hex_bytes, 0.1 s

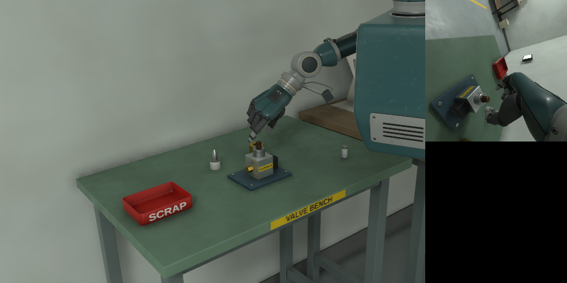R 102 472 1218, -35 88 31, -66 0 -75, 39, tips 15 10 124, 15 84 126, 5 44 74, -10 40 66, -21 39 60. Base. Camera 604, -2 37 93, 100 6 0

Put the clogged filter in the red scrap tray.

800800800800800800A247FF7DD80080082280080680080F7F380080B80D80080D800800800
